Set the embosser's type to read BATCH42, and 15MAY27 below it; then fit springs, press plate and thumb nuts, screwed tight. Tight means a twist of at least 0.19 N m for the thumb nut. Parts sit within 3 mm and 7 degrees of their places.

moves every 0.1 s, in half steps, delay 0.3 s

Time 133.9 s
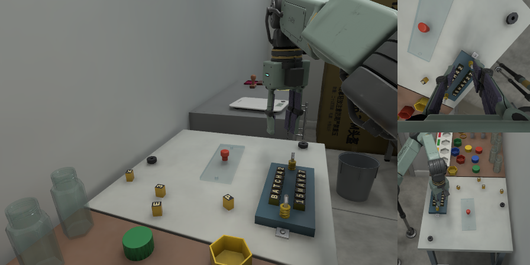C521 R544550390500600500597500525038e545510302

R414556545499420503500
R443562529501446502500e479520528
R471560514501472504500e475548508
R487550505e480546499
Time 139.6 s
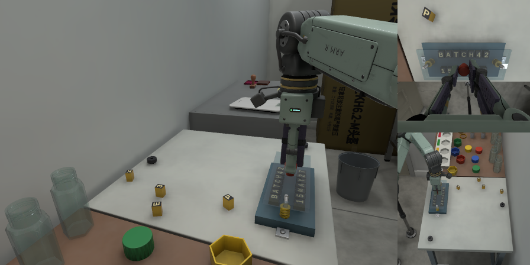C521 R545562364500600500540500592022e563520278

hold
R500502500500500500510
hold
hold
hold
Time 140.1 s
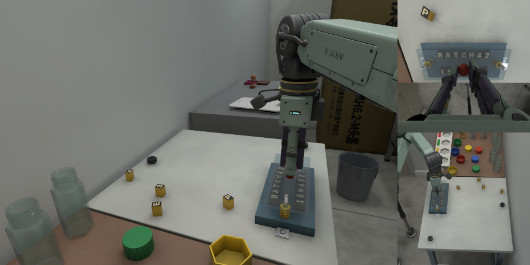C521 R545563364500600500540500592022e562521278

hold
hold
R500496500
R500486500
R500474500
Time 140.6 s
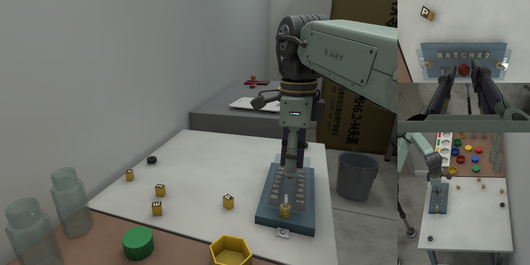C521 R545563364500600500540500592033e562521277

R501464502
R506462509500500500508
R516468530500496500500
R529480557500490500500e468464545
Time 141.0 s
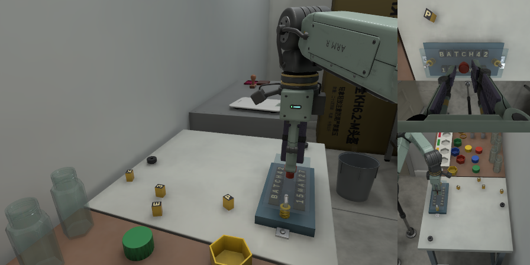C521 R545559364500600500540500592033e563520278

R544492590500484500500e436470572
R557500613500482500500e413476601
R563510621500480500500e408482622
R563520621500478500500e411496638
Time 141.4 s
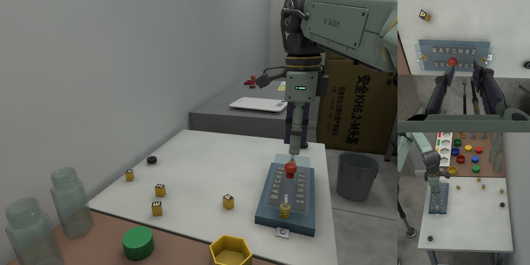C521 R550553373500600500535500594041e560513283

R564532625502478499500e412518657
R564544623502480499500e426528660
R557550613502482499500e446532652
R547552591502484499500e467530623
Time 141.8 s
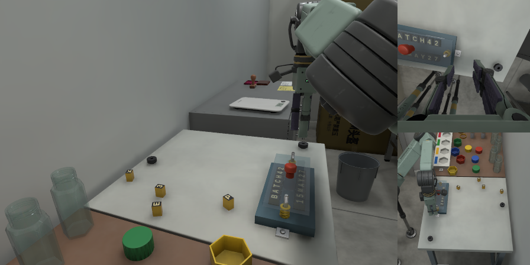C521 R563556399499600499520501598041e541509310

R530550559502490499500e483524576
R514544529503496501500e492516533
R504532511
R501520502
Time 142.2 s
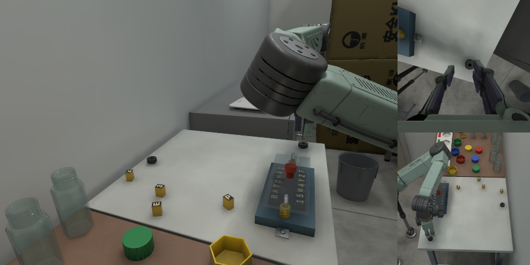C521 R575567421500600499508501600041e530514343

R500510500
R497502499502498499500
hold
R500500500
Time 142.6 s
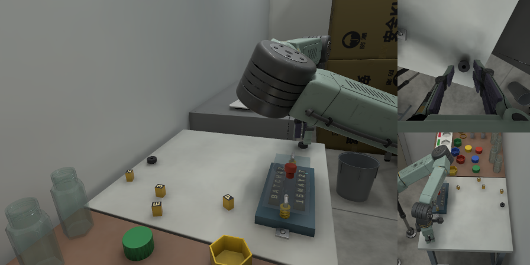C521 R577573423499600499507501600041e528517348

hold
hold
R500512500
R500522500
R500522500
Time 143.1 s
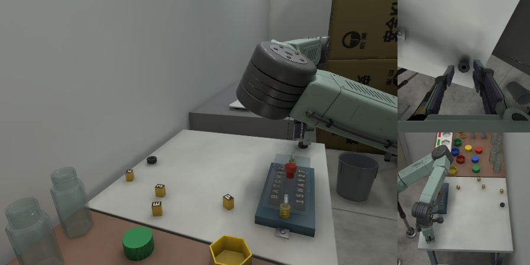C521 R576573423500600500506500600041e528517347

R500518500500502500482
hold
R500502500
R500500500
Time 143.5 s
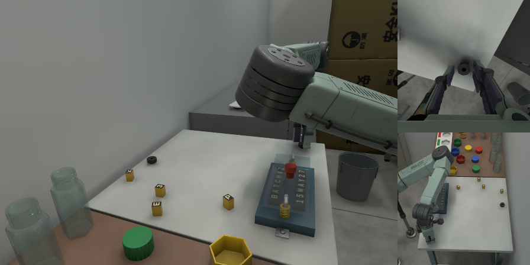C521 R576576423500600500506500600041e528518347

hold
hold
R499498498500498500500
R494484491500492500500
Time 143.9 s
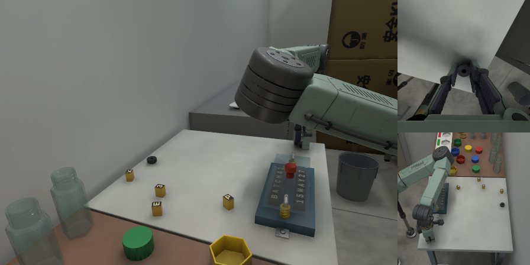C521 R577578423500600500507500600027e528519347

R487466479500482500500
R469444450500458500500
R452428418499432498500e530468381
R441426394499414498500e547472357
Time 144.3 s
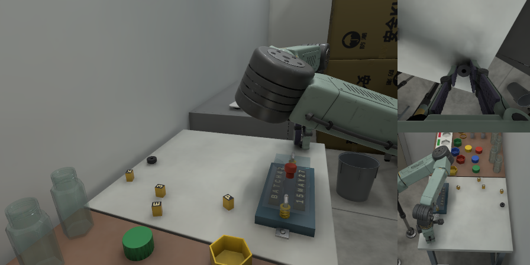C521 R576576423500600500504500600026e528518346

R432432383497404499500e566474347
R436452388497406499500e574482361
R447474403498420501500e571492390
R463500433496444501500
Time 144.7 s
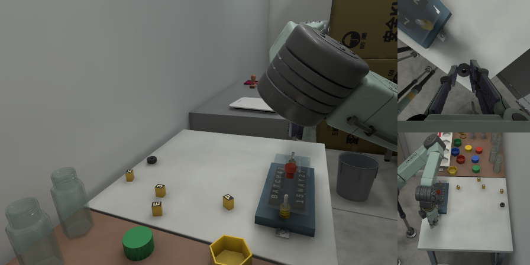C521 R566562407500600501459499591026e534512322

R480518467498472501500
R490524487498488501500
R499520496
R500512500
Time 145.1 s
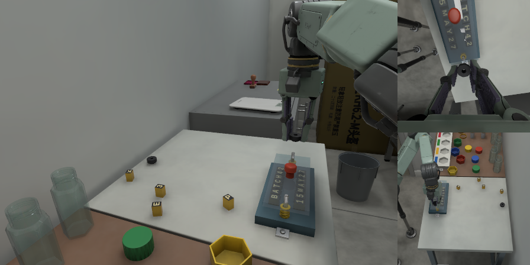C521 R555556387500600501416500554026e548510298

hold
hold
R500500500
hold
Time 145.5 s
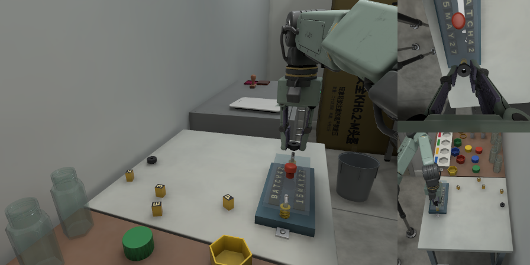C521 R554560385500600500413500549026e549511296

hold
R501504502
R501508502
R501510502
R500512500
R500512500
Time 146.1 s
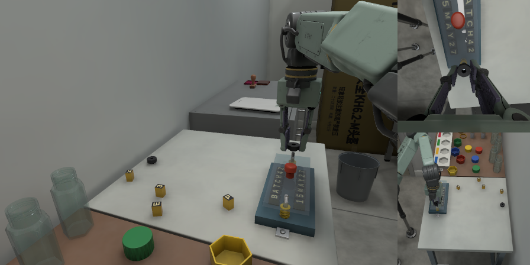C521 R554561385500600500413500549026e549511296

R500510500
R500508500
R500508500
hold
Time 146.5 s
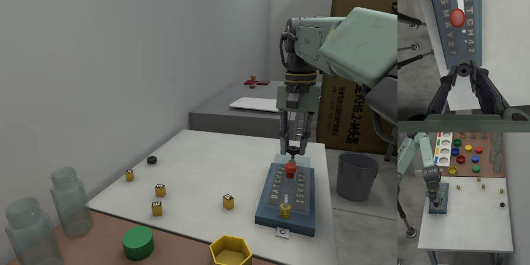C521 R554563385500600500413500549026e548512296

hold
hold
R500500500502548499500
R500500500502596499500e459568510
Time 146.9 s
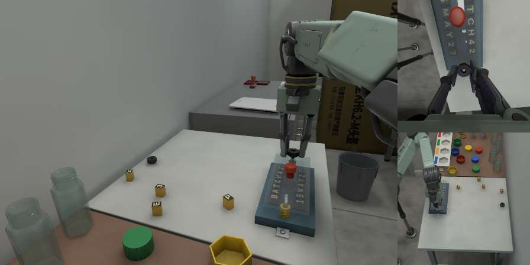C521 R554564385500600500413500549026e548512296

R500500500500614500500e463558515
R500500500500616500500e482528509
R498500501500618500500e496508500
R498500501500616500500e500500500
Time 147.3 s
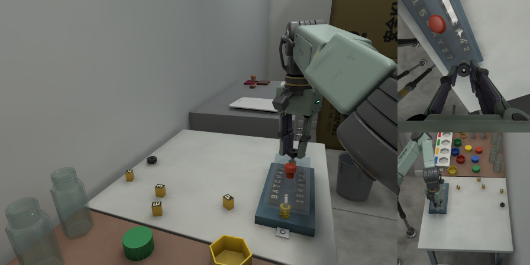C521 R554564385500600500444500583026e544519297

R499500503500618500500e500498500
R501500502500614500500e500498500
R501500502500616500500e502496499
R501500502500618500500e502496499
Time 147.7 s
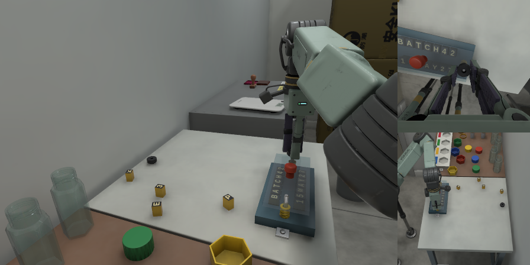C521 R554564385500600500529500596026e542523298

R501500502500618500500e498502501
R501500502500616500500e498502501
R501500502500614500500e502496499
R501500502500616500500e504492499
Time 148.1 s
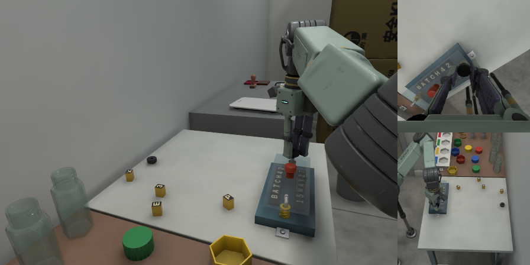C521 R554564385500600500592500538026e542523297

R501500502499618498500e497502503
R503500501499616498500e495506504
R503500501500616500500e500498500
R503500501500616500500e504492499
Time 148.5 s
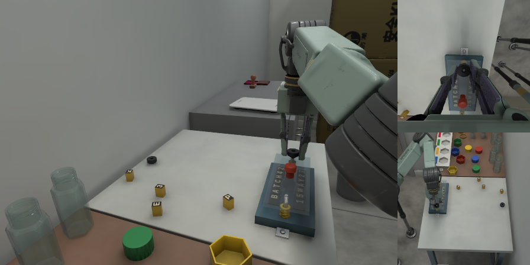C521 R554564385500600500588500453026e542523297

R503500501499616498500e500498500
R503500501499616498500e497504499
R503500501499616498500e499500498
R502500499500616500500e502498499
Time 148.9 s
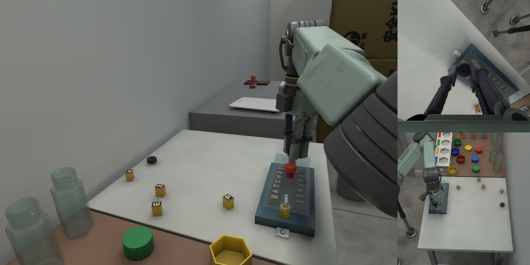C521 R554565385500600500520500402026e542523298

R502500499500614500500e500500500
R502500499499616498500e490516506
R502500499499616498500e490518506
R502500499500608500510e487524510
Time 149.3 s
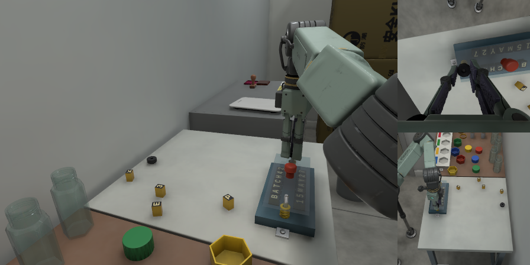C521 R554565385500600500437500422026e542523298

R500500500500568500508
R500500500
hold
R500500500500492500500
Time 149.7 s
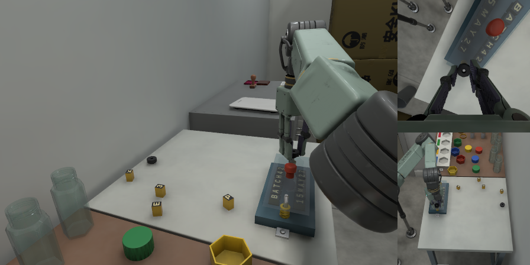C521 R554565385500600500400500491028e539527299

R500500500500450500500
R500500500500406500500e536440482
R500500500500386500500
R500498500500384500500
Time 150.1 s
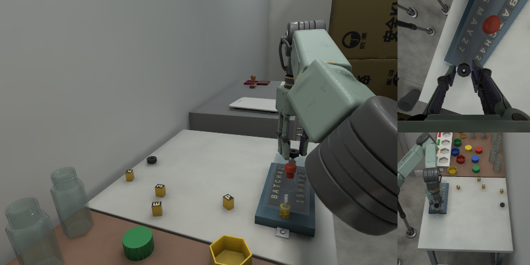C521 R554565385500600500401500488034e539528299

R500498500500380500500e525462492
R500500500500380500500e507488497
R500502500502384499500e503498497
R500500500500382500500e502498495
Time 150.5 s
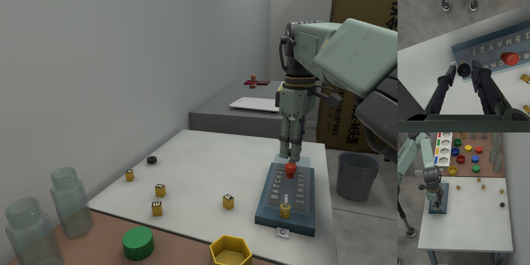C521 R554564385500600500444500417034e547515296

R500500500500382500500e500502500
R500500500500382500500e500502500
R500500500500382500500e501500497
R500500500500380500500e500500500
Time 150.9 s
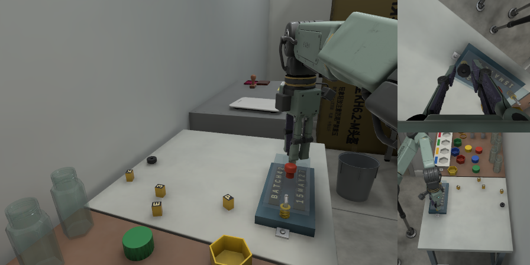C521 R554565385500600500529500404034e548512295

R500500500500380500500e499502498
R500500500500382500500e497504499
R500500500500382500500e496506500
R500500500500384500500e496504501
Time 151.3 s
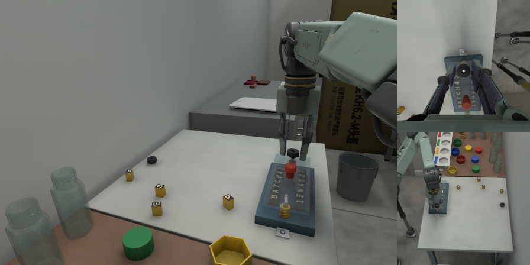C521 R554565385500600500593500464034e548513295

R500500500500384500500e500500500
R500500500500380500500e502498499
R500500500500382500500e502498499
R500500500500382500500e503498501
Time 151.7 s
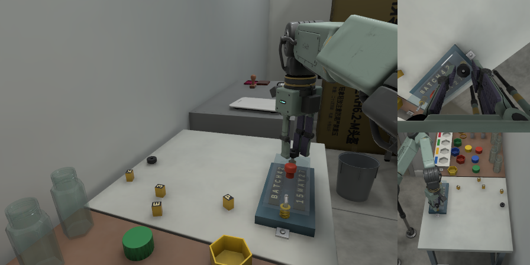C521 R554565385500600500587500549034e548513295

R500500500500382500500e503496501
R500498500500380500500e500498500
R500500500500382500500e500500500
R500500500499384498500e500500500
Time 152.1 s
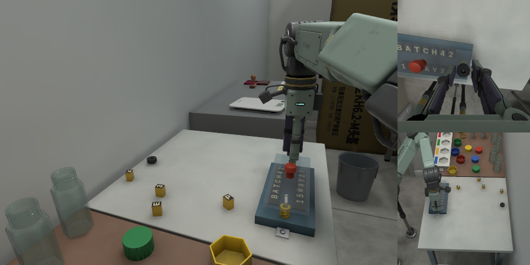C521 R554565385500600500516500599034e548513295

R500500500499380498500e502498499
R500500500500390500489e498502501
R500500500500432500500
R500500500500476500500e500500500
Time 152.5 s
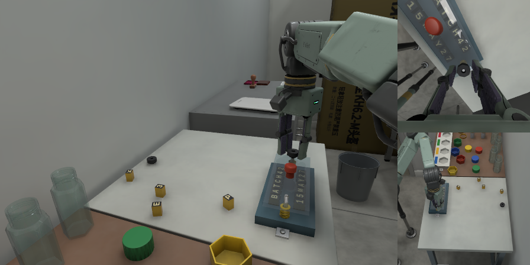C521 R554564385501600500432500573034e549512295

hold
hold
hold
R500500500500550500500
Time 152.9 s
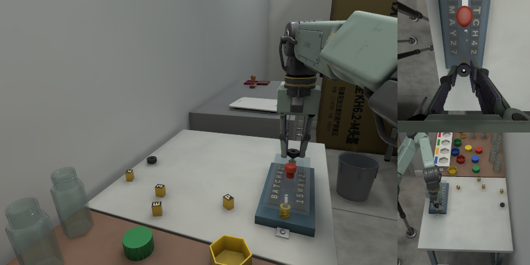C521 R554564385500600500408500539026e549512295

R500500500500600500500e458564512
R500500500500618500500
R500500500500620500500e475540512
R500500500500616500500e496506501
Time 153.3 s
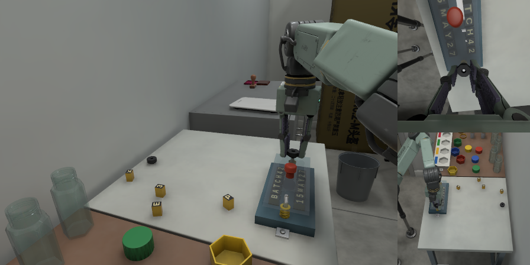C521 R554564385500600500421500561026e547515296

R500500500500616500500e505492496
R500500500502618499500e506494498
R501500502502620499500e498504501
R501500502500618500500e496504501
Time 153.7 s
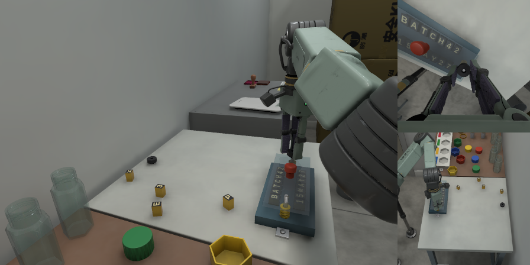C521 R554565385500600500499500600026e541524298

R501500502500620500500e498502501
R501500502502618499500e503498501
R501500502502618499500e502500499
R501500502500618500500e498502501
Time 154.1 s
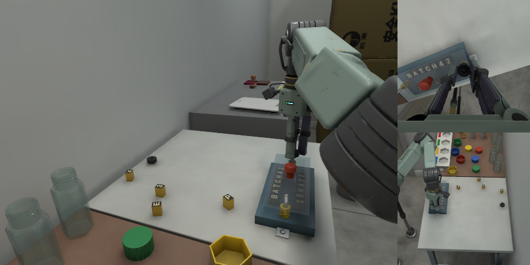C521 R554565385500600500578500563026e541524298

R501500502500618500500e498502501
R501500502501618497500e500500500
R501500502499620498500e498500501
R503500501500620500500e500500500
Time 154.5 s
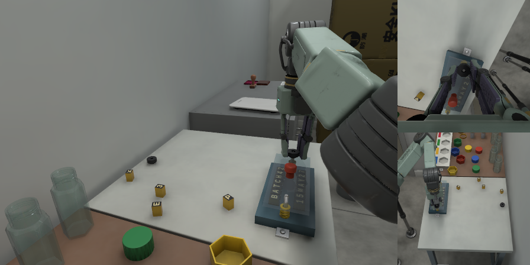C521 R554565385500600500598500479026e541524298

R503500501500620500500e502496499
R503500501500616500500e502496499
R503500501501616497500e496508501
R503500501499620498500e494508502
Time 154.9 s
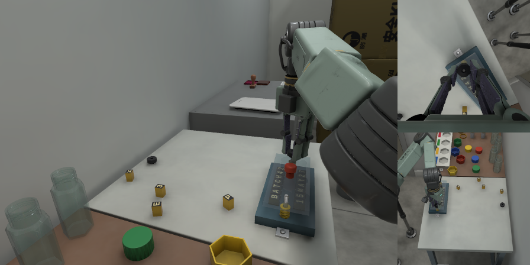C521 R554565385500600500544500410026e541524298

R503500501500618500500e500498500
R502500499500616500500e505494496
R502500499500616500500e493514505
R502500499500618500500e475546514
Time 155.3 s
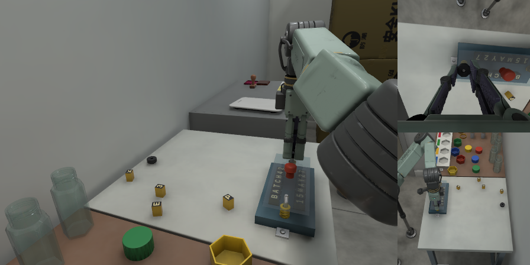C521 R554565385500600500457500410026e541524298

R502500499499612498510
R500500500500570500508
R500502500500524500500
hold
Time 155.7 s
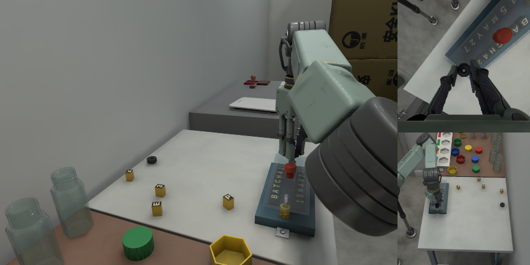C521 R554565385500600500403500475026e539528299

R500500500500492500500
R500500500500450500500e518466484
R500500500500404500500
R500498500500384500500e540428476
